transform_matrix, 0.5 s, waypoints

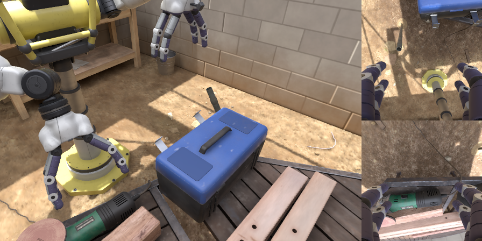R 895 -255 101, 45 1 -89, 14 99 8, 192, tips 29 -109 234, 29 108 235, -29 108 235, -29 -108 235. L 719 297 358, 0 0 -100, 0 -100 0, 202, tips 29 117 235, 29 -117 235, -29 -117 235, -29 117 235. Camera 1462 -378 749, -58 53 -62, 67 74 1
right matrix: -0.884 0.136 0.447 0.895 0.158 0.987 0.013 -0.255 -0.439 0.082 -0.895 0.101; gripper: 0.192; thumb: 0.029 -0.109 0.234; index: 0.029 0.108 0.235; middle: -0.029 0.108 0.235; ring: -0.029 -0.108 0.235
left matrix: 1.000 0.001 0.001 0.719 0.001 -1.000 0.000 0.297 0.001 0.000 -1.000 0.358; gripper: 0.202; thumb: 0.029 0.117 0.235; index: 0.029 -0.117 0.235; middle: -0.029 -0.117 0.235; ring: -0.029 0.117 0.235

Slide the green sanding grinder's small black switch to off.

right matrix: -0.936 0.142 0.324 0.937 0.159 0.987 0.027 -0.258 -0.315 0.077 -0.946 0.050; gripper: 0.188; thumb: 0.029 -0.107 0.234; index: 0.029 0.107 0.235; middle: -0.029 0.107 0.235; ring: -0.029 -0.107 0.235
left matrix: 1.000 0.001 0.000 0.720 0.001 -1.000 0.000 0.297 0.000 0.000 -1.000 0.357
